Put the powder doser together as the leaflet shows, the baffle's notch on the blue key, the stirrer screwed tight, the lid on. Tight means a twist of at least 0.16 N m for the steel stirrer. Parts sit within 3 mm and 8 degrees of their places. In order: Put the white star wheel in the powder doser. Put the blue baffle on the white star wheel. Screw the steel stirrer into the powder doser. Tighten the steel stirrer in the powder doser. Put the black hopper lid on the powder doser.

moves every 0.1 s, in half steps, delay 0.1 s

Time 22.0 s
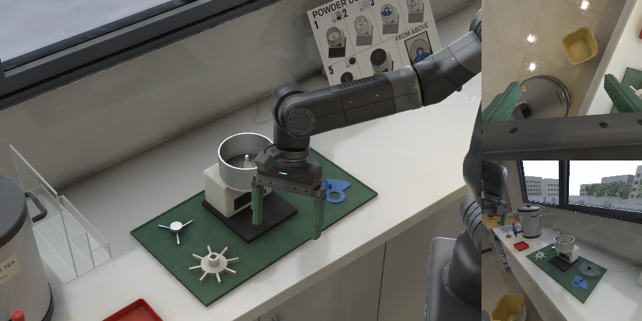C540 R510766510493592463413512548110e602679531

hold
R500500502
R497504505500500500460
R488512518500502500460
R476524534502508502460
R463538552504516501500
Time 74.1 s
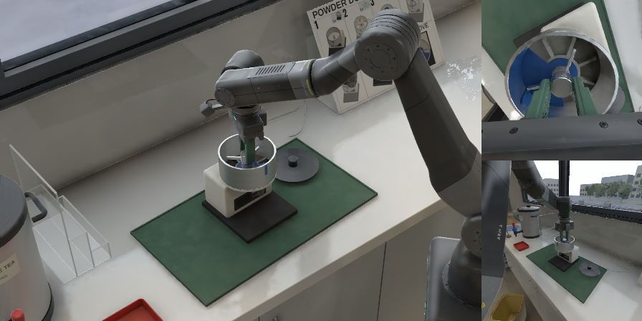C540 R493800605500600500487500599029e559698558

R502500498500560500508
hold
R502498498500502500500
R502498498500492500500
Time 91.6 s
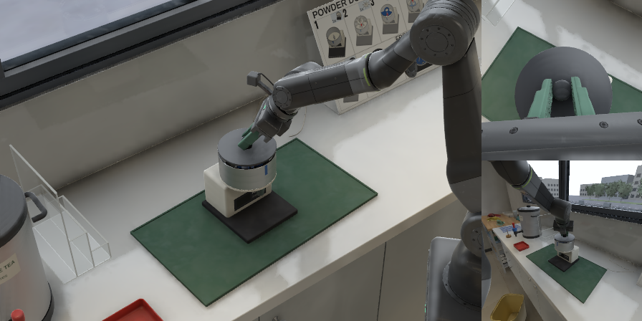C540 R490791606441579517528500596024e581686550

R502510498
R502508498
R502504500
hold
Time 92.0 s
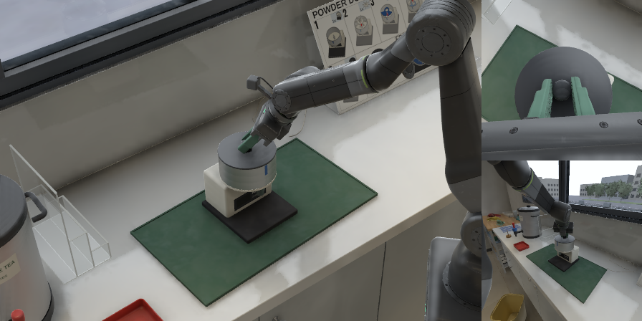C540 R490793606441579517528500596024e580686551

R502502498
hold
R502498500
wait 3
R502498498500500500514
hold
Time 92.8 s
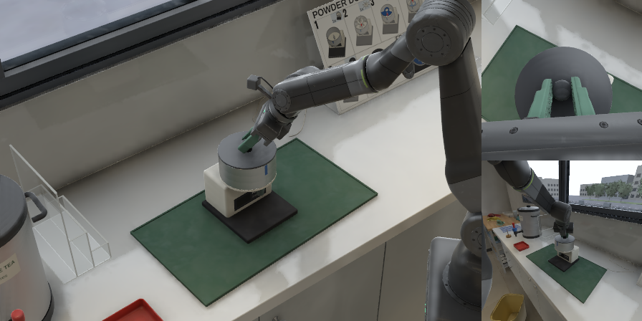C540 R490793606441579517528500596024e580686551

hold
hold
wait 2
R504492497
R506484497
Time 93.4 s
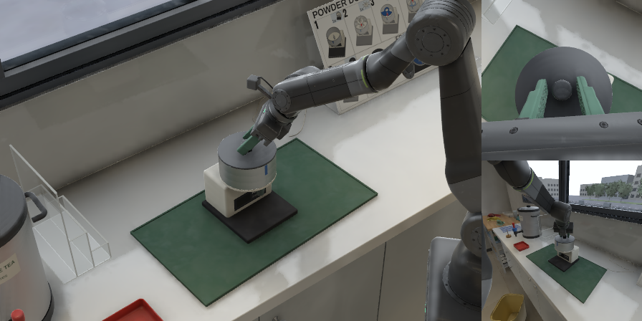C540 R490793606441579517528500596038e580686551

R513466492502498500500
R523446489504496499540
R539430478506494499540
R553424471508490497540
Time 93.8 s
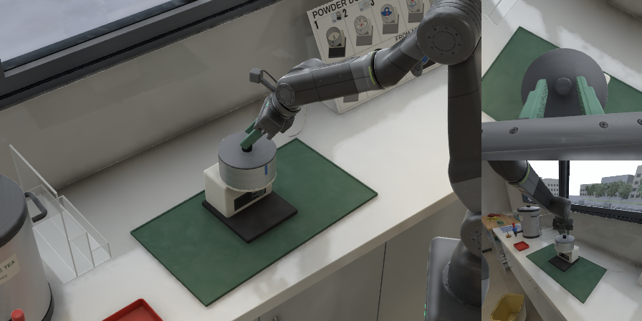C540 R493786605441579517527499596038e586684548

R558424466510486497540
R556432468510486497536
R543450476508490497500
R526468484504494497500
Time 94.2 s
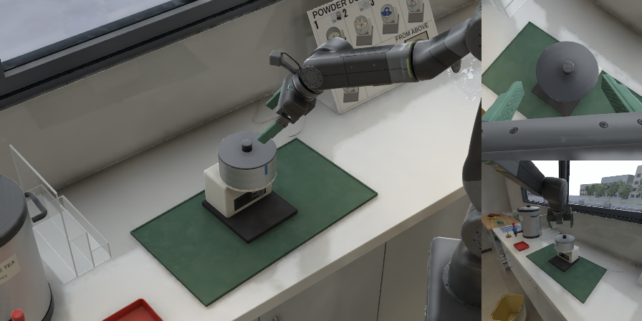C540 R505770598441579517518492598110e604679539

R511486492
hold
hold
hold
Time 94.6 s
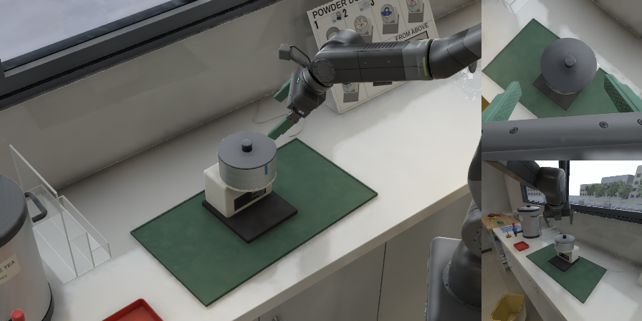C540 R508766596442579517515490598110e609678536

hold
hold
R500500500
hold
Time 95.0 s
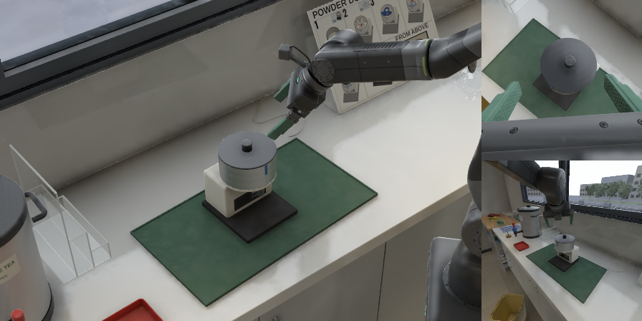C540 R508766596442579517515490598110e609678536

hold
hold
hold
hold
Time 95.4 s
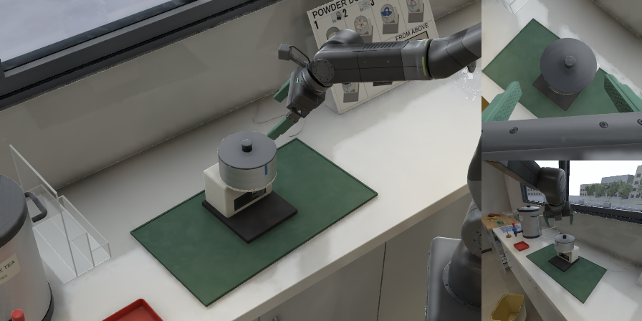C540 R508766596442579517515490598110e609678536

done
